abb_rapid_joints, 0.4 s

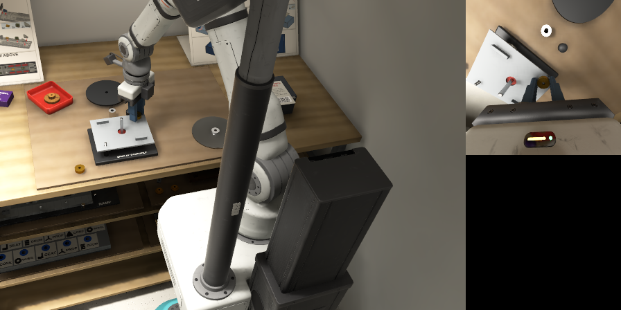R joints -24 29 116 0 35 -22, 491 189 75, 0 0 -100, 71 -70 0, 25. Torso joints 480. Base. Camera -541 402 981, 63 -33 -70, -34 -93 13
MoveAbsJ [-23.7,29.3,115.9,0.1,34.7,-21.9], vmax, fine, tool0;
g_MoveTo 24.8;
Set_torso [480.3];
Set_base [0.0,0.0,0.0];

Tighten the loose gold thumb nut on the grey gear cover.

MoveAbsJ [-23.8,29.2,116.0,-0.2,34.8,29.1], vmax, fine, tool0;
g_MoveTo 0.0;
Set_base [0.2,0.0,0.0];
